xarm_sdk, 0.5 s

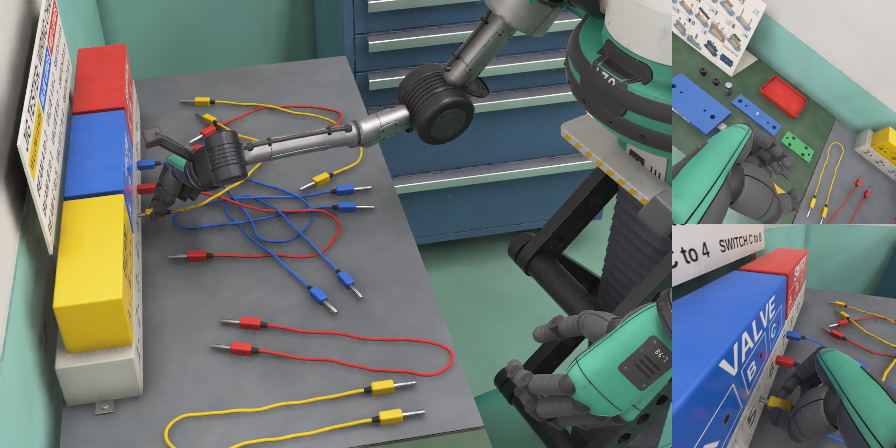R 611 -422 48, 54 -16 -83, -28 -96 0, 2, tips 15 34 124, 16 57 125, 6 45 63, -10 43 56, -22 42 51. L 421 304 318, 14 -81 -57, -81 -42 40, 25, tips 15 -26 124, 21 -67 126, 4 -67 125, -12 -68 122, -27 -69 109. Base. Camera 804 769 939, -30 -72 -62, -91 41 -3
right.set_servo_cartesian([610.5, -421.8, 48.3, -180.0, -34.3, -16.5])
right.set_gripper_position(22)
right.move_thumb(14.9, 33.8, 124.0)
right.move_index(15.9, 57.2, 125.5)
right.move_middle(6.4, 45.3, 62.7)
right.move_ring(-9.8, 43.1, 56.1)
right.move_little(-21.8, 41.8, 50.6)
left.set_servo_cartesian([421.1, 304.0, 318.2, 144.8, -46.2, -35.7])
left.set_gripper_position(224)
left.move_thumb(15.3, -26.4, 124.3)
left.move_index(21.0, -66.5, 125.6)
left.move_middle(4.1, -66.9, 125.4)
left.move_ring(-12.4, -67.6, 121.6)
left.move_little(-27.4, -69.4, 109.4)
base.move(0.0, 0.0, 0.0)

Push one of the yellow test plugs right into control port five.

right.set_servo_cartesian([600.4, -419.0, 47.8, -179.9, -34.4, -15.7])
right.set_gripper_position(63)
right.move_thumb(14.6, 29.9, 124.2)
right.move_index(15.7, 60.7, 126.0)
right.move_middle(6.4, 45.3, 62.8)
right.move_ring(-9.9, 43.3, 56.1)
right.move_little(-21.4, 41.8, 50.5)
left.set_servo_cartesian([421.7, 303.9, 318.0, 144.8, -46.2, -35.7])
left.set_gripper_position(227)
left.move_middle(4.1, -67.3, 125.4)
left.move_ring(-12.4, -67.5, 121.7)
left.move_little(-27.3, -69.8, 109.4)
base.move(0.0, 0.1, 0.0)
